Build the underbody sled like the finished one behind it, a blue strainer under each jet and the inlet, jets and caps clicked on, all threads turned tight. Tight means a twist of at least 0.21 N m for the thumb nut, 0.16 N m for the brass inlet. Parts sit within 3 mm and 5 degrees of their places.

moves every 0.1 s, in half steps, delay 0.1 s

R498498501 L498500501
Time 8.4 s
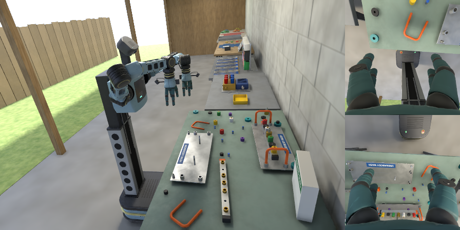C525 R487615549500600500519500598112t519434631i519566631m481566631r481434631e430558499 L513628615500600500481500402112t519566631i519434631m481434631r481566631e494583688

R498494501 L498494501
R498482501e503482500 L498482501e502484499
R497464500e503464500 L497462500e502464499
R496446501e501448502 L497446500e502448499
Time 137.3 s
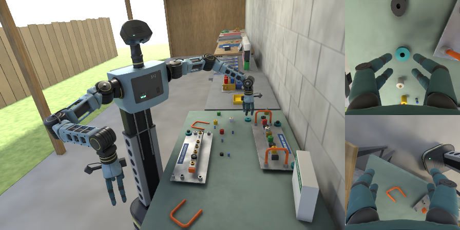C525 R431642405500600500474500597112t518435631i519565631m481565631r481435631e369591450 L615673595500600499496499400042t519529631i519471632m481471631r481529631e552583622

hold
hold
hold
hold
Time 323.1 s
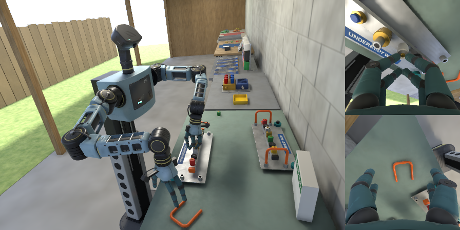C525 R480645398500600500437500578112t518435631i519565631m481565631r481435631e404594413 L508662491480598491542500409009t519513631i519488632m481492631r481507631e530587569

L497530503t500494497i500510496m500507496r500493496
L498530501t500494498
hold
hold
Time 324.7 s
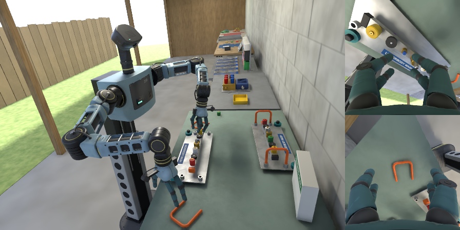C525 R480645398500600501437500577112t518435631i519565631m481565631r481435631e404594414 L522653523480597489544499410036t519526631i519474631m481474631r481526631e531580601

L559520651502498499500e447506621
L559518651502498499500e438506610
L560520652503498500500
L559520651503498500500
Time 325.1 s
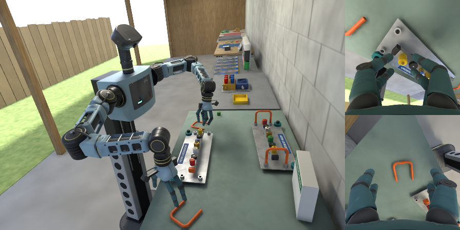C525 R480645398500600501437500578112t518435631i519565631m481565631r481435631e404594413 L532656549480597489545499411036t519526631i519474631m481474631r481526631e522581623

L559520651503498500500
L560520650
L560520650502498499500
L559520651502498499500
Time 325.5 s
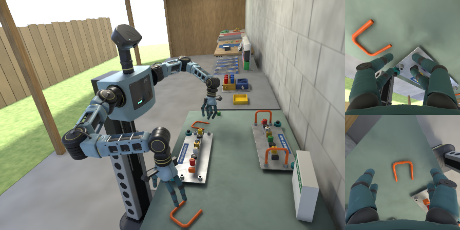C525 R480645398500600501437500578112t518435631i519565631m481565631r481435631e405594413 L543660574480597489546499411036t519526631i519474631m481474631r481526631e511583637

L559520651502496499500
L559520651
L560518650
L558518647502498499500
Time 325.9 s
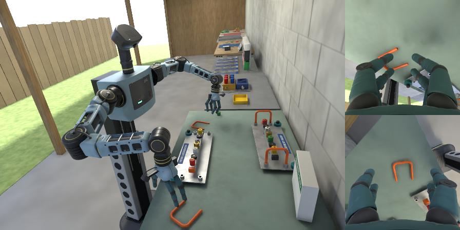C525 R480645398500600500437500578112t518435631i519565631m481565631r481435631e405594413 L554663599480597488548499412036t519526631i519474631m481474631r481526631e503584643

L555518641
L549518623
L540516599
L525520565
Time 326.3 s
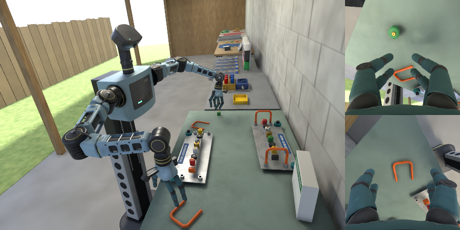C525 R480645398500600500437500578112t518435631i519565631m481565631r481435631e405594413 L563666622480597488548499412036t519526631i519474631m481474631r481526631e504585643

L511522535
L503518513
L500512503502498499500
hold
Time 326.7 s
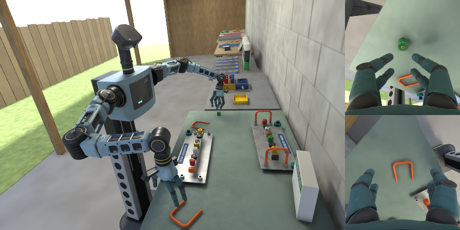C525 R480645398500600500437500578112t518435631i519565631m481565631r481435631e405594413 L566670628480597489548500412036t519526631i519474631m481474631r481526631e506586641

hold
hold
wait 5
L497514500
L496528501
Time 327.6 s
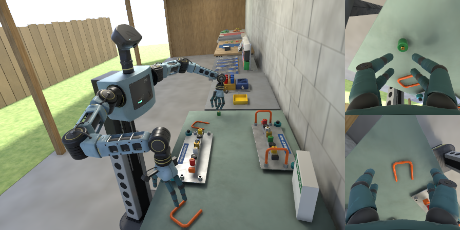C525 R480645398500600500437500578112t518435631i519565631m481565631r481435631e405594413 L566671628481597489549500413036t519526631i519474631m481474631r481526631e506586641

L496544501
L498552501
L498546501
L498536501t500494500i500506500m500506500r500494500
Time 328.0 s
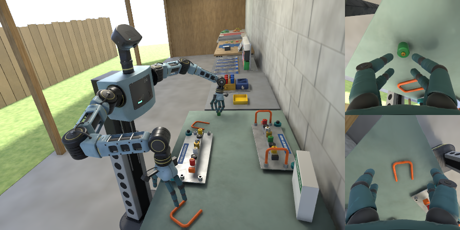C525 R480645398500600500437500578112t518435631i519565631m481565631r481435631e405594413 L566678628480597489549500413036t519526631i519474631m481474631r481526631e509588639

L497520500t500488500i500512500m500512500r500488500
Lt500488500i500512500m500512500r500488500
Lt500498499i500504499m500504499r500496499
Lt500491496i500517493m500513494r500487494
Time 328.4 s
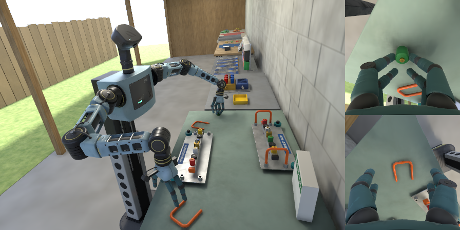C525 R480645398500600500437500578112t518435631i519565631m481565631r481435631e405594413 L566682628481597489549500413023t519519632i519479632m481484631r481516631e510590637

Lt500483491i500529485m500523487r500477487
Lt500478490i500533482m500526485r500474485
Li500532483m500517490r500483490
Lt500477490i500534482m500518490r500481490
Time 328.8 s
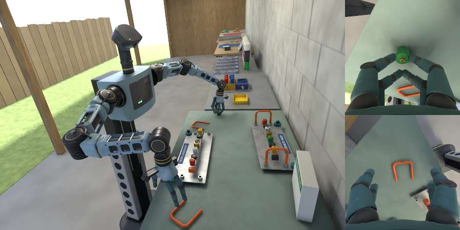C525 R480645398500600500437500578112t518435631i519565631m481565631r481435631e405594413 L566682628481597489549500413021t519518630i519481631m481495625r481505626e510590637

hold
L497496500r500482489
L499484498
L495468491500504500500
L481454464500516497500
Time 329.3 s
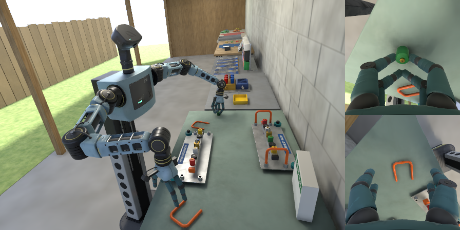C525 R480645398500600500437500578112t518435631i519565631m481565631r481435631e405594413 L566681628481597489549500413021t519518630i519481631m481494626r481505626e510589638

L463450427501530494500
L448452392501544494500
L439458372501552494500
L436462361499556496500
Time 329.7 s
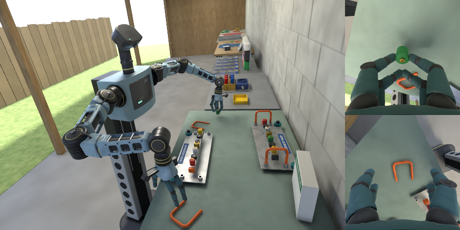C525 R480645398500600500437500578112t518435631i519565631m481565631r481435631e405594413 L561674618482598492536499407021t519518630i519481631m481494626r481505626e505586642

L433466358499558496500
L433466358500558497500
L432466359500558497500
L430466358500560500500e556496454
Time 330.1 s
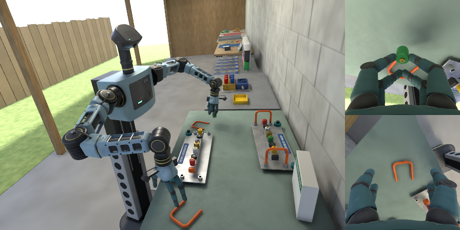C525 R480645398500600500437500578112t518435631i519565631m481565631r481435631e405594413 L550668595484599499503499400021t519518630i519481631m481494626r481505626e505586642

L430466358500560500500e566492438
L433466358501558502500
L432466359501558502500
L432466359503558503500
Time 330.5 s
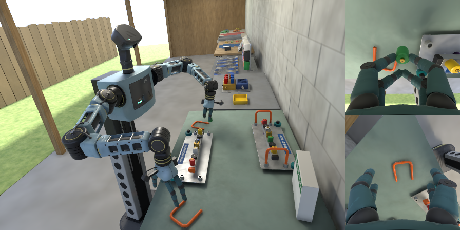C525 R480645398500600500437500578112t518435631i519565631m481565631r481435631e405594413 L539662570486599506468501405021t519518630i519481631m481494626r481505626e515585633

L432466359501558504500
L432466359502558506500
L433468361502558506500e554490355
L437470368502554506500
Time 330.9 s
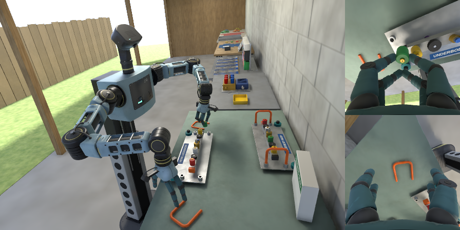C525 R480645398500600500437500578112t518435631i519565631m481565631r481435631e405594413 L528656546487598513438502422021t519518630i519481631m481494626r481505626e527584614

L442476382502548506500
L455498410501538504500
L468522438501526504500
L482534468500514503500
